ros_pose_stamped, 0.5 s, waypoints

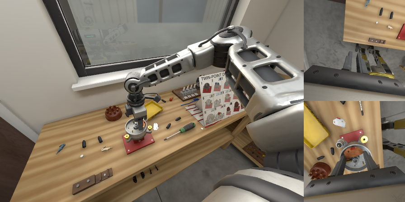R 425 -124 132, 0 1 -100, -100 7 0, 52. L 330 300 290, 0 -1 -100, -9 -100 1, 14. Base. Head -27 38. Camera 117 -39 505, 71 -35 -61, -45 -89 0
right_pose: {position: {x: 0.4249, y: -0.1240, z: 0.1322}, orientation: {x: -0.683, y: 0.730, z: 0.003, w: 0.002}}
right_gripper: {position: 0.0519}
left_pose: {position: {x: 0.3296, y: 0.3003, z: 0.2900}, orientation: {x: 0.999, y: -0.043, z: 0.002, w: 0.003}}
left_gripper: {position: 0.0137}
base: {forward: 0.0000, left: 0.0000, turn_left: 0.000}
head: {pan: -0.465, tilt: 0.662}

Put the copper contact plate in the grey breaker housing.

right_pose: {position: {x: 0.4249, y: -0.1239, z: 0.1201}, orientation: {x: -0.683, y: 0.730, z: 0.003, w: 0.002}}
right_gripper: {position: 0.0419}
left_pose: {position: {x: 0.3295, y: 0.3002, z: 0.2900}, orientation: {x: 0.999, y: -0.043, z: 0.002, w: 0.003}}
